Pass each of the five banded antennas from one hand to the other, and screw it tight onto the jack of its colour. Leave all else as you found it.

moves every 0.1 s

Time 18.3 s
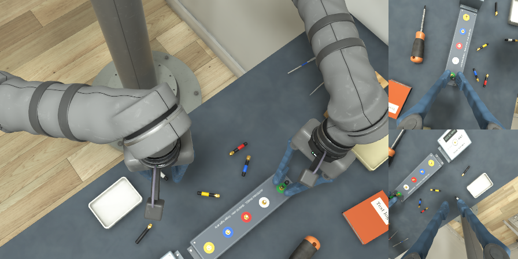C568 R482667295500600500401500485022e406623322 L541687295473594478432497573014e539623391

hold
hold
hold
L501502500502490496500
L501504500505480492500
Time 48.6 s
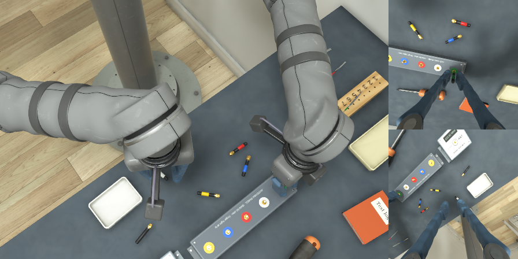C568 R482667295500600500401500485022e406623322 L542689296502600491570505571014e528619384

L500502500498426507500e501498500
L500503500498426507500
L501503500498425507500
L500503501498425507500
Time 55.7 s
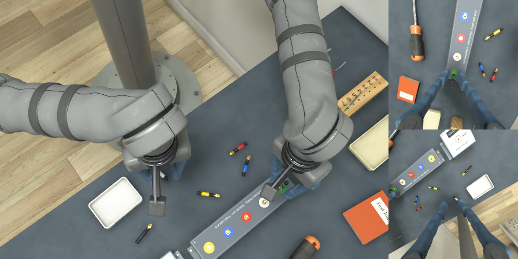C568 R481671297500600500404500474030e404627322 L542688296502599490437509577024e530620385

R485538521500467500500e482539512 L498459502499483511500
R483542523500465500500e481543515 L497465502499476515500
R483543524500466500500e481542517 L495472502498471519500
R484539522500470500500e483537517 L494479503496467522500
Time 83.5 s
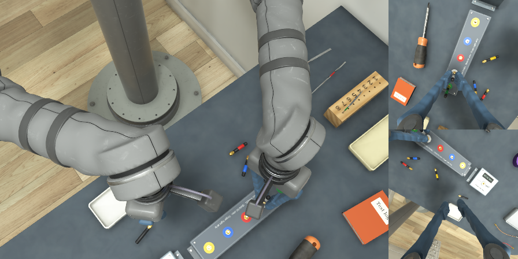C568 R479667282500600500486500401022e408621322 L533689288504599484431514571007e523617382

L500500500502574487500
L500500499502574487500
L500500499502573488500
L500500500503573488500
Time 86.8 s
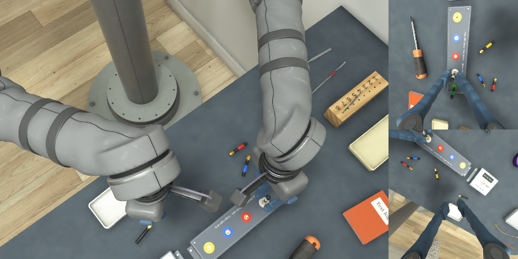C568 R479667282500600500486500401022e408621322 L533688288503599483442515580014e523617382

L500500500497427512500
L500500500497426512500
L500500500497426513500
L500500500497426513500
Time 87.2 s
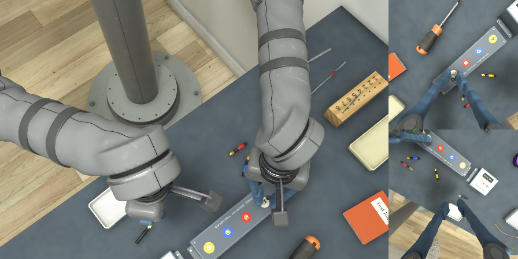C568 R479667282500600500486500401022e408621322 L532688288504598483401507515014e523617382

L500500501498427513500
L500500501498427513500
L500500500497427513500
L500500500497426513500
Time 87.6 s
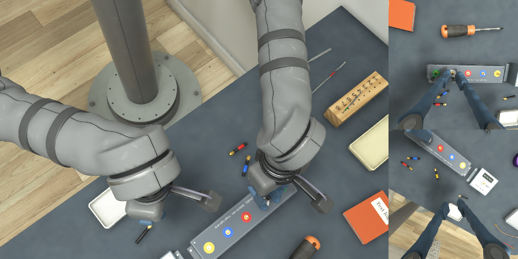C568 R479667282500600500486500401022e408621322 L533688288504599484420493441014e523617382

L500500500497426512500
L500500500497426512500e500497500
L499500500497427512500
L500500500497427513500
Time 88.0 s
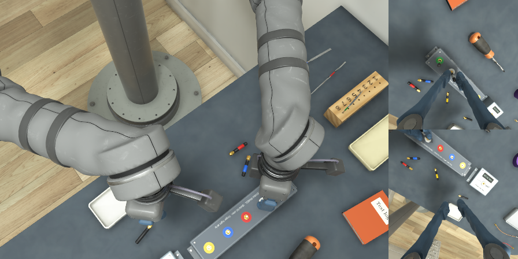C568 R479667282500600500486500401022e408621322 L532688288504599484477485404014e523617382

L500500500497428513500
L501500500497433512500
L500500500498442510486
L500500500499460507500
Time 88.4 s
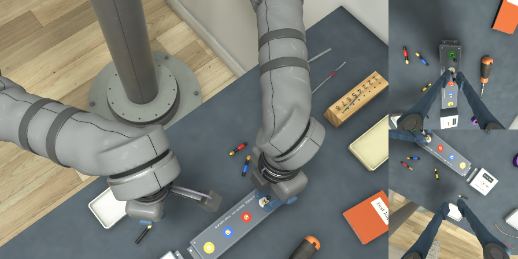C568 R479667282500600500486500401022e408621322 L532688288504599483550484415014e523617382

L500500500499477504500
hold
hold
hold
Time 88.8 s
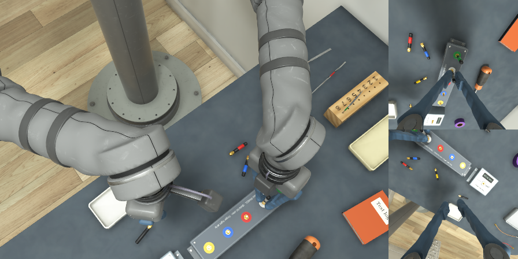C568 R479667282500600500486500401022e408621322 L533689288504599483572486432006e523618382

L500500500500502500500
L500500500501515497500
L500500500501531495500
L500500500502549491500
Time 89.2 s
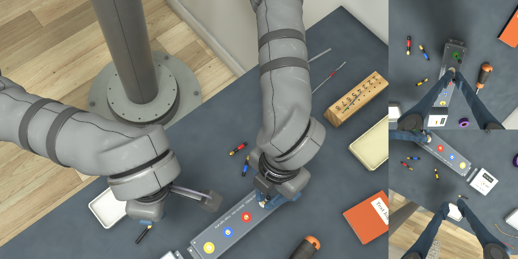C568 R479667282500600500486500401022e408621322 L533689288504599483567485427006e523617382

L500500500502561489500
L500500500502569488500
L500500500503572488500
L500500500503573488500e500496499
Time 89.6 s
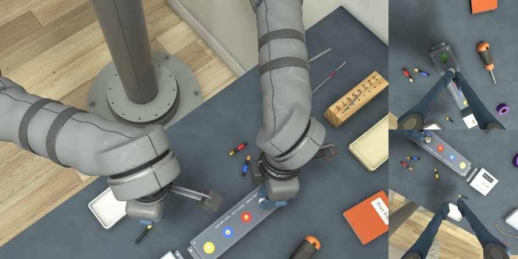C568 R479667282500600500486500401022e408621322 L533689288503599483500483401006e523618382

L500500500503573487500
L500500500502573487500
L500500500503574487500
L500500500503574487500
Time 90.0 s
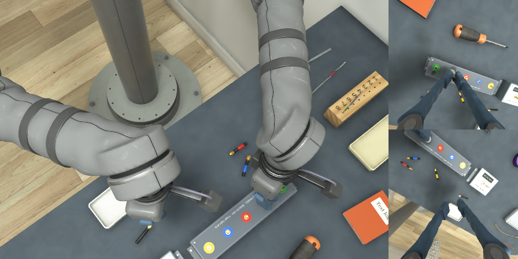C568 R479667282500600500486500401022e408621322 L533689288504599483436490424006e524617382

L500500500503574487500
L500500500503573487500
L500500500503573488500
L500500500503573488500
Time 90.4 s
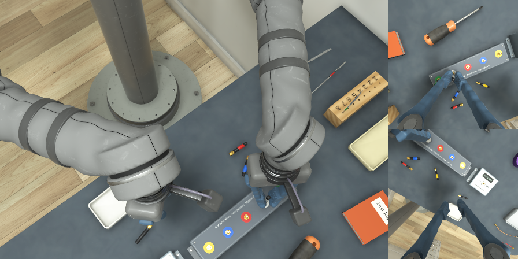C568 R479667282500600500486500401022e408621322 L533689288504599483400504501006e523617382

L500500500503574487500
L500500500502574487500
L500500500502574487500e503499501
L500500500502573487500e503498500
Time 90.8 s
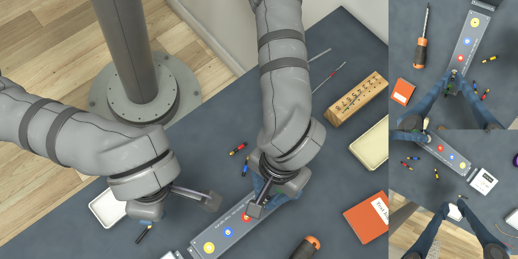C568 R479667282500600500486500401022e408621322 L532689288503599483425513564006e523618382

L500500500502573487500
L500500500502573487500
L500499500502574487500
L500499500503574487500
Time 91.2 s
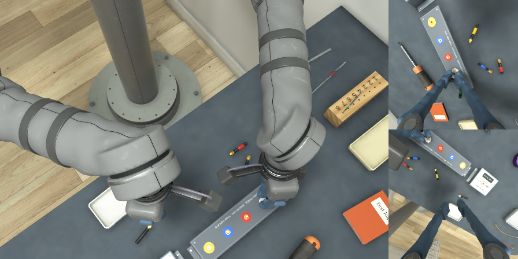C568 R479667282500600500486500401022e408621322 L532689288503599483504516599006e523617382

L500499500503574487500
R500500500 L500499500503573487500
L500499499502573487500
L500499499502574488500
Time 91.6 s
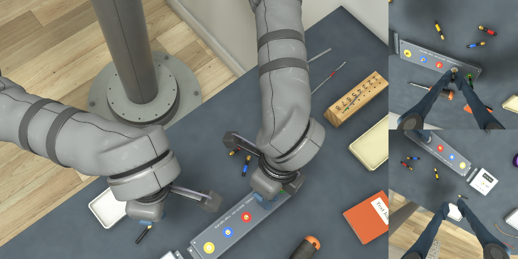C568 R479667282500600500486500401022e408621322 L533689288504599484574508567006e523617382

L500499500502573488500
L500499500502567489500
L500499500502558490510
L500500500502540493508
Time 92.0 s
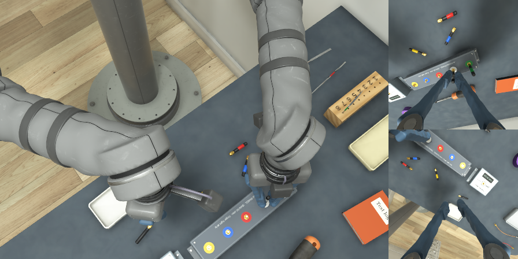C568 R479667282500600500486500401022e408621322 L533689288503599483600497500006e523618382

L500500500501523496500
hold
hold
L500500500
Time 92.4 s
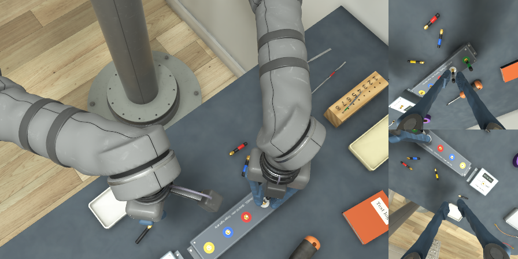C568 R479667282500600500486500401022e408621322 L533688288503599483598493480014e523618382

hold
hold
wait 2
L500500500499485502500e501497500
L500500500499468505500e501497500
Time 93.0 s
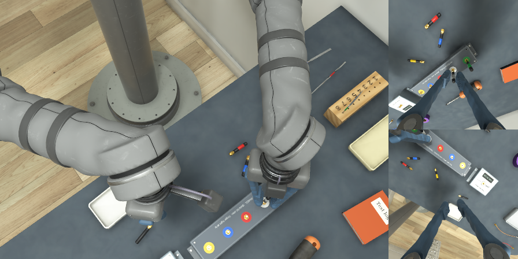C568 R479667282500600500486500401022e408621322 L532688288504599483599494486014e523618382

L500500500498450508500e501497500
L500500500498438511500
L500500500497431512500
L500500500497428512500
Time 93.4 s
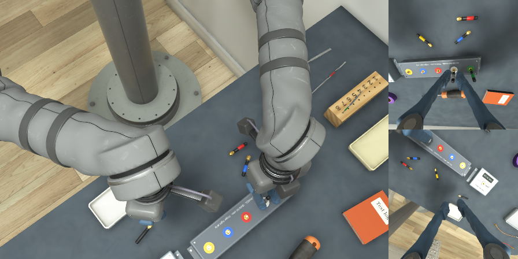C568 R479667282500600500486500401022e408621322 L532688288504599483587505548014e523617382

L500500500497427512500
L501500500498427512500
L500500500497427513500
L500500500497427513500
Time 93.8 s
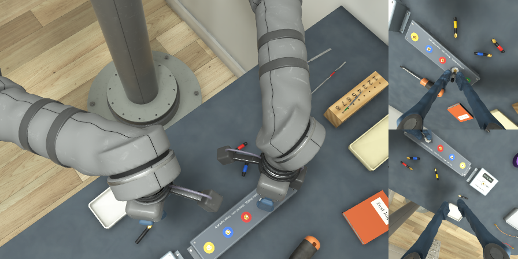C568 R479667282500600500486500401022e408621322 L533688288504599483527515595014e523617382

L499500500497427513500
L500500500498426513500e500497499
L500500500498426513500
L500500500498426512500
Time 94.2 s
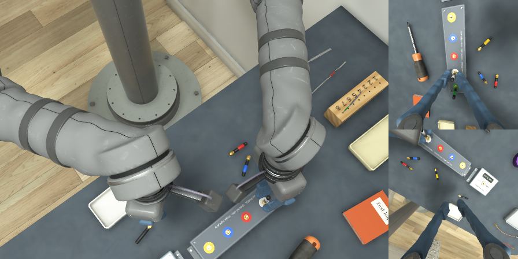C568 R479667282500600500486500401022e408621322 L533688288503599483450516585014e523617382

L500500500497427512500
L500500500497427512500
L500500501497427513500
L500500501497426513500
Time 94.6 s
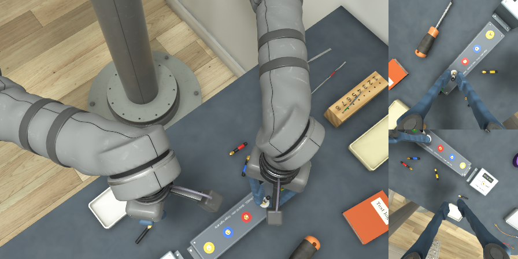C568 R479667282500600500486500401022e408621322 L532688288504598483403508525014e523617382

L500500500497426513500
L500500500498426513500e499497499
L500500500498427513500e499496499
L500500500497427513500
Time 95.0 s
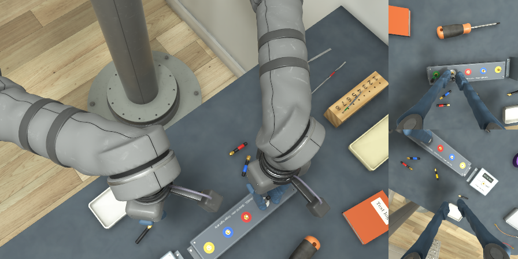C568 R479667282500600500486500401022e408621322 L532688288504599483414495449014e523617382

L500500500497427513500
L500500500497426512500
L500500500498426513500
L500500500498426513500
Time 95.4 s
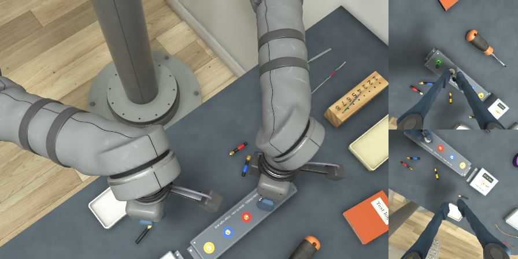C568 R479667282500600500486500401022e408621322 L533688288504599484477485404014e523617382

L500500500497427513500
L500500500497428512500
L500500500497433511500
L500500500498442510486e501497500
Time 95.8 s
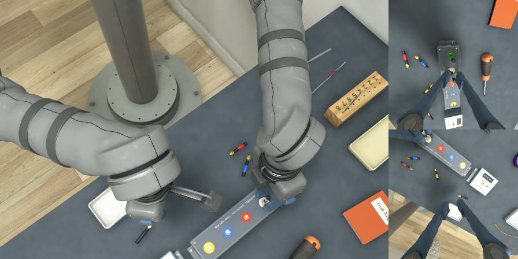C568 R479667282500600500486500401022e408621322 L533688288504599483543483411014e523618382

L500500500499460507500
L500500500499477504500
L500500500
hold
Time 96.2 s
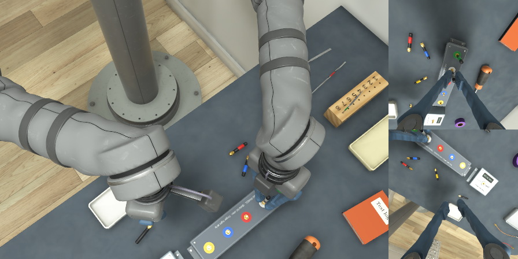C568 R479667282500600500486500401022e408621322 L532688288504599483572486432007e523617382

hold
L500500500500503499500
L500500500501515497500
L500500500501531494500
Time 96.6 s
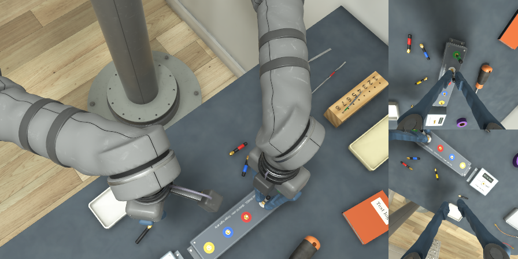C568 R479667282500600500486500401022e408621322 L532688288504599483570485430007e524617382

L500500500502549492500
L500500500502561489500
L500500500503568488500
L500500500503572487500
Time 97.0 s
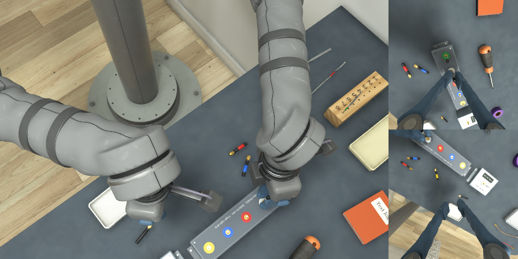C568 R479667282500600500486500401022e408621322 L532689288504599484510483402007e523617382

L500500500503573487500
L500500500502574488500
L500500500502573488500
L500500500503573488500
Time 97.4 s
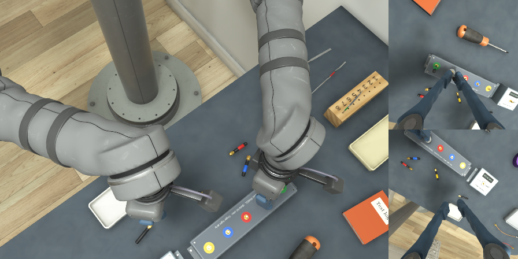C568 R479667282500600500486500401022e408621322 L532689288503599483436489424006e523618382

L500500500503573487500
L500500500503574487500e499496499
L500500500503574487500
L500500499503574487500
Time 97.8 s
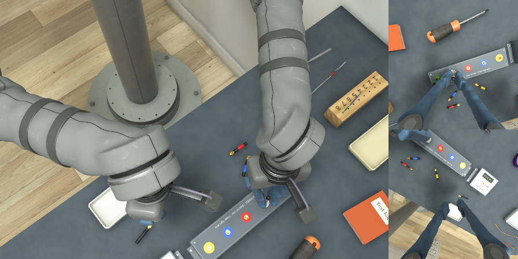C568 R479667282500600500486500401022e408621322 L533689288504599484400502492006e523617382

L500499500503573488500
L500499499502573487500
L500499499502574487500
L500499499502574487500
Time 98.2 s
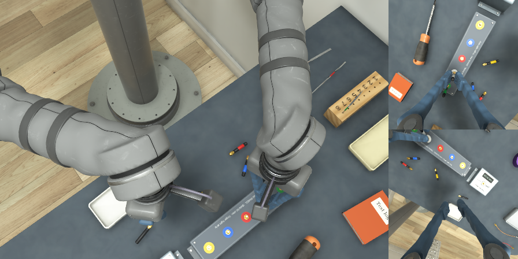C568 R479667282500600500486500401022e408621322 L533689288503599483425513564007e523617382

L500499500503574487500
L500499500503573487500
L500500500502573487500
L499500499502573487500
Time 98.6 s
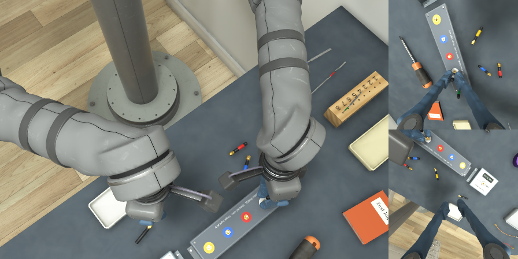C568 R479667282500600500486500401022e408621322 L533689288504599484494516598007e523617382

L499500499502574487500e503498500
L499500500503574487500
L500500500503574488500
L500500500503574488500
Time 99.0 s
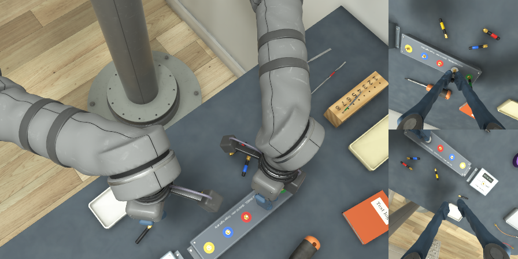C568 R479667282500600500486500401022e408621322 L533689288504599484567510574006e523617382

L500499500503574488500
L500499500502572488500
L500499500502567489500
L500500500502558490510
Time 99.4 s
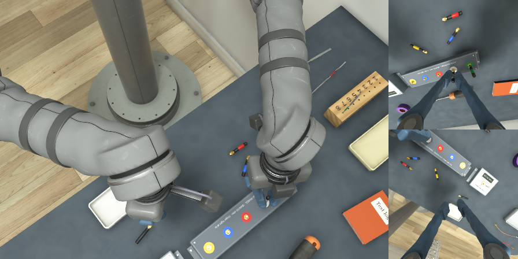C568 R479667282500600500486500401022e408621322 L533689288503599483600498508006e523617382

L500500500502540493508
L500500500501523496500
hold
hold
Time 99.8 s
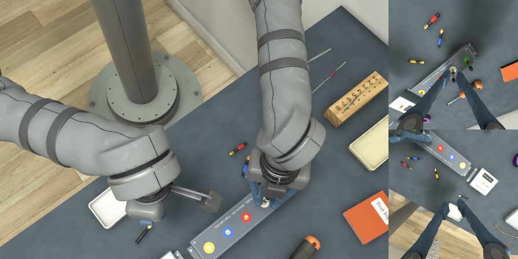C568 R479667282500600500486500401022e408621322 L533688288503599484598493480015e522617382

hold
hold
hold
L500500500499484502500
L500501500499468505500
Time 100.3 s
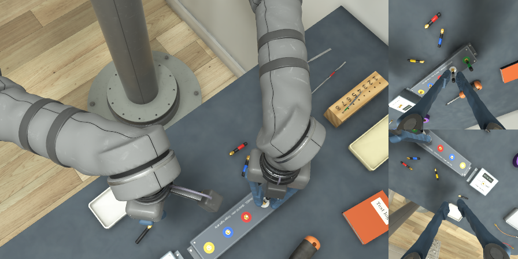C568 R479667282500600500486500401022e408621322 L533688288504599483599494487014e523617382

L500502500498450508500
L500502500498439511500
L499502500497432512500e503500501
L500502500497428512500e503499501
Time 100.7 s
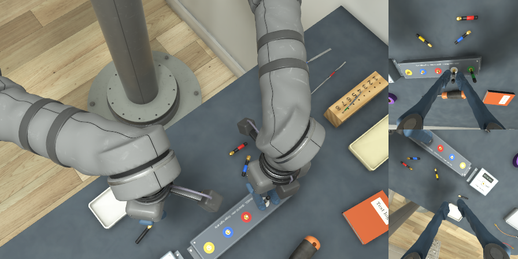C568 R479667282500600500486500401022e408621322 L532689288503599483588505548014e522618382

L500503500497427512500
L500503500497426513500
L500503500497426513500
L500503500497426513500
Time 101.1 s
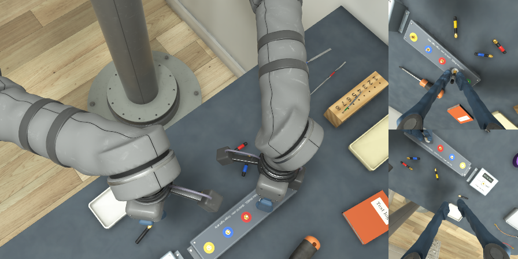C568 R479667282500600500486500401022e408621322 L532690288504598483536515592014e523618382

L500503501497427513500
L500502500497427513500
L500502500497427513500
L501502500497427513500
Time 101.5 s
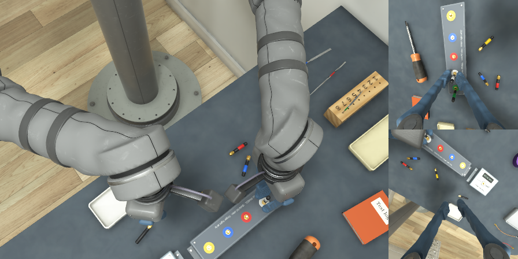C568 R479667282500600500486500401022e408621322 L533691288504598483450517585014e523619382

L500503500497427513500e500499500
L500503500497426513500
L500502500497426513500
L500502500497426513500
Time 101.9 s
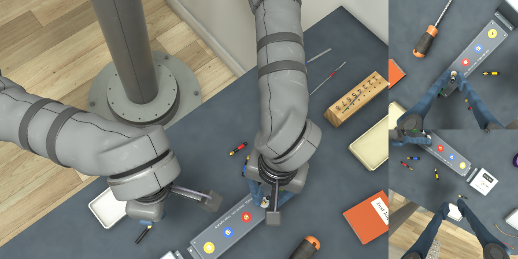C568 R479667282500600500486500401022e408621322 L533691288504598482406510533014e523619382

L500502501497427513500
L500503501497427514500
L500503500497427514500
L500503500497427514500
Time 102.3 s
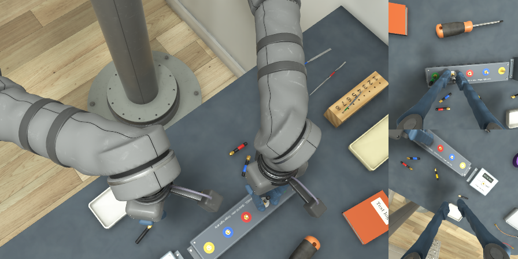C568 R479667282500600500486500401022e408621322 L533692288504598482414494449014e523620382

L500502500497427513500e500499500
L500502500497427513500e502499500
L500502500497426513500
L500502500497426514500
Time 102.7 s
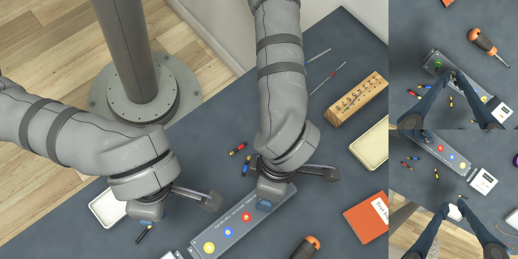C568 R479667282500600500486500401022e408621322 L533693288504598482467485407014e523619382

L500503500497426514500
L500503500497428513500
L500503500497434512500
L500502500497442510486
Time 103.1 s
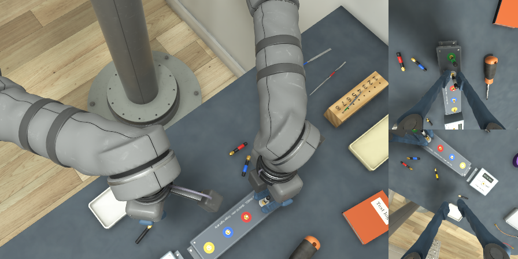C568 R479667282500600500486500401022e408621322 L533694288504598482550483415014e522620382

L500501500498460507500
L500501500499477504500
hold
hold
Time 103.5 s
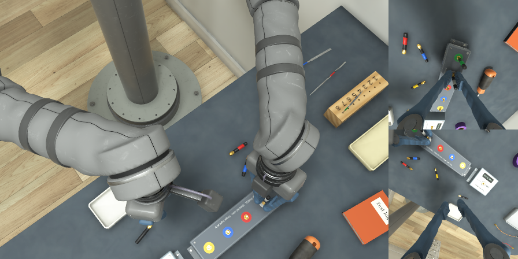C568 R479667282500600500486500401022e408621322 L533694288504598482572485432007e523620382

hold
L500500500500502500500
L500500500500514497500
L500500500501528495500
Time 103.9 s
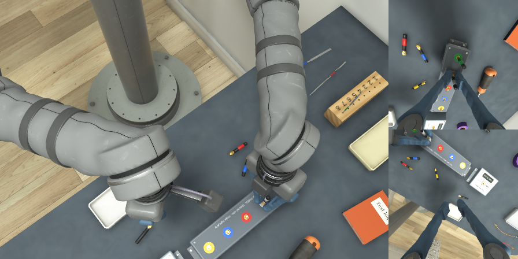C568 R479667282500600500486500401022e408621322 L533694288504598482568484428007e523620382

L500500500501543492500
L500500500502553490500
L500500500502560488500
L500500500502563488500e501497500
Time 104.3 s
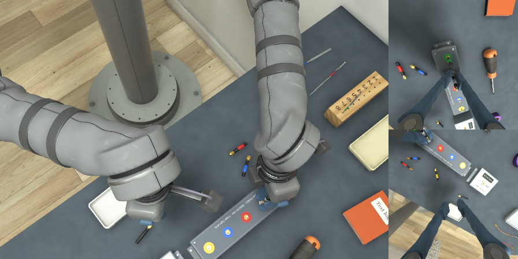C568 R479667282500600500486500401022e408621322 L533694288504598482518482403006e523621383

L500501500502564488500
L500501500502564488500
L500501500502564488500
L500501500503564487500
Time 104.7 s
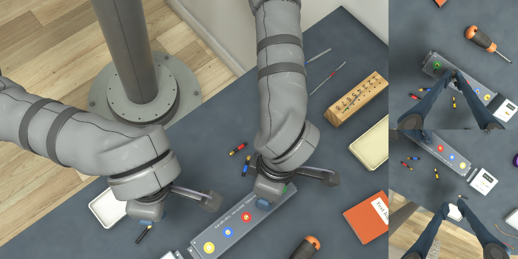C568 R479667282500600500486500401022e408621322 L533694288504598482451486414007e524620383

L500502500503564487500
L500502500503564488500
L500502500502564488500
L500502500502565488500
